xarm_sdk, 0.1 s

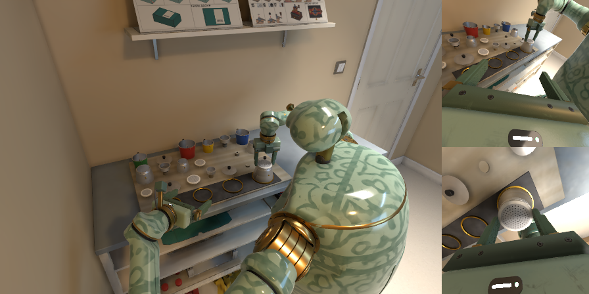R 374 -286 966, 0 0 -100, -73 -68 0, 69. L 401 181 1089, 16 -94 -32, -98 -17 2, 110. Base. Camera -4 592 1637, 49 -69 -53, -81 -58 0
right.set_servo_cartesian([373.6, -285.9, 966.1, -179.8, -0.2, -47.2])
right.set_gripper_position(535)
left.set_servo_cartesian([400.6, 181.1, 1089.5, 176.1, -71.5, -76.3])
left.set_gripper_position(850)
base.move(0.0, 0.0, 0.0)

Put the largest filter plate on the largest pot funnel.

right.set_servo_cartesian([374.1, -285.8, 964.7, -180.3, 0.1, -47.2])
right.set_gripper_position(666)
left.set_servo_cartesian([400.9, 180.6, 1089.6, 176.2, -71.5, -76.3])
